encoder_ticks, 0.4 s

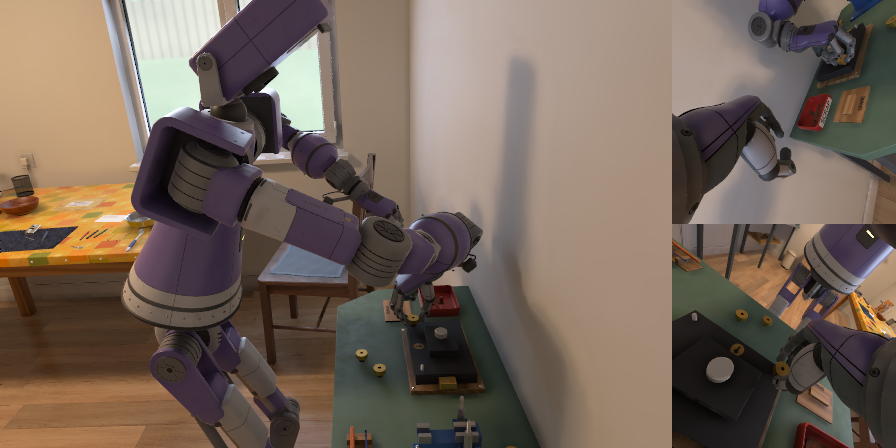R joints 80 9 -82 60 93 -103 -128, 408 -26 60, 0 0 -100, -100 -1 0, 19, tips 15 30 124, 23 65 125, 6 64 125, -10 40 66. L joints 16 83 -32 131 22 -26 30, 390 248 137, 34 6 -94, -71 67 -22, 10, tips 18 -29 107, 18 -64 108, 6 -44 74, -10 -41 66. Torso joints 493. Base. Camera 266 -961 686, -2 92 -38, 100 -1 -6
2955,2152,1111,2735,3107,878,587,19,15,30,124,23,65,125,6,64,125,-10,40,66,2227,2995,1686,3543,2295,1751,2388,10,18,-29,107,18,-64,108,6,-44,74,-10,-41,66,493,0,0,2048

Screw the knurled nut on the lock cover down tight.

2859,2316,1233,2921,3124,1112,1040,3,18,57,113,22,52,121,6,50,119,-10,40,60,2226,2993,1685,3541,2296,1752,2387,10,18,-29,107,18,-64,108,6,-44,74,-10,-41,65,494,0,0,2048
